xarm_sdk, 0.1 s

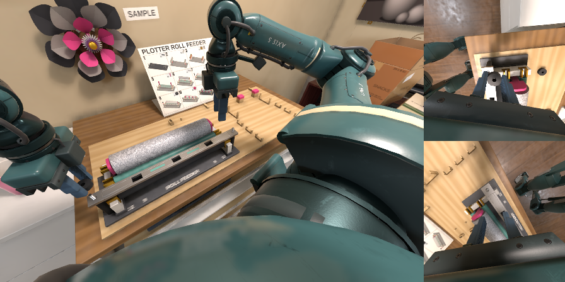R 330 -332 1046, 0 0 -100, -85 52 0, 38. L 406 24 992, 1 -1 -100, 87 -49 1, 28. Base. Head -45 45. Camera 87 -57 1295, 50 -50 -71, -71 -71 0
right.set_servo_cartesian([329.7, -331.8, 1046.0, -179.8, 0.1, -121.4])
right.set_gripper_position(291)
left.set_servo_cartesian([405.6, 24.4, 991.9, 179.3, 0.0, 60.5])
left.set_gripper_position(218)
base.move(0.0, 0.0, 0.0)
head.move(-45.0, 45.1)

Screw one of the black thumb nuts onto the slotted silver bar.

right.set_servo_cartesian([329.8, -331.7, 1046.0, -179.7, 0.0, -121.4])
left.set_servo_cartesian([390.9, 26.2, 993.1, 179.9, 0.0, 63.8])
left.set_gripper_position(10)
base.move(-0.1, -0.3, 0.0)
head.move(-44.9, 45.1)
